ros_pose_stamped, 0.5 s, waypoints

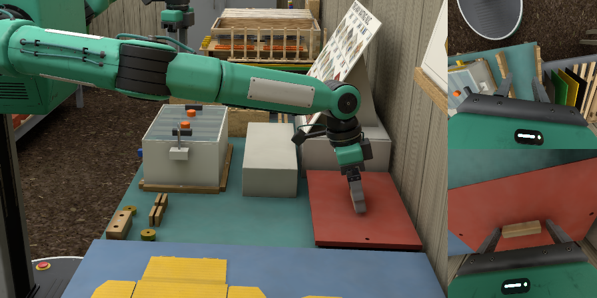R 837 -310 825, 26 -1 -97, 0 100 -1, 100. L 390 227 1001, 0 0 -100, 34 94 0, 43. Base. Camera 652 -1400 1344, -8 93 -36, 100 8 0
right_pose: {position: {x: 0.8366, y: -0.3100, z: 0.8247}, orientation: {x: 0.002, y: 0.992, z: -0.003, w: 0.129}}
right_gripper: {position: 0.1004}
left_pose: {position: {x: 0.3903, y: 0.2265, z: 1.0009}, orientation: {x: -0.172, y: -0.985, z: 0.002, w: 0.002}}
left_gripper: {position: 0.0430}
base: {forward: 0.0000, left: 0.0000, turn_left: 0.000}

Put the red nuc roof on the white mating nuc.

right_pose: {position: {x: 0.8364, y: -0.3095, z: 0.8337}, orientation: {x: 0.002, y: 0.992, z: -0.003, w: 0.129}}
right_gripper: {position: 0.0604}
left_pose: {position: {x: 0.3904, y: 0.2263, z: 1.0009}, orientation: {x: -0.172, y: -0.985, z: 0.001, w: 0.002}}
base: {forward: -0.0001, left: 0.0002, turn_left: 0.001}
